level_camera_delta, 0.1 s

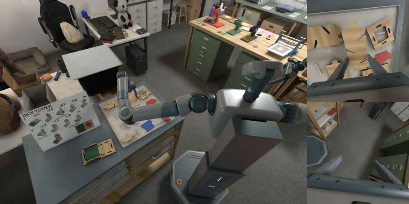R 945 788 979, -27 86 43, 51 -25 82, 128. L -159 1015 926, 23 97 -2, 82 -18 54, 75. Base. Camera 1087, 1 75 66, 100 -2 0

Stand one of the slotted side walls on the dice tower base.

R500500500 L475464456516501512490 B500500500
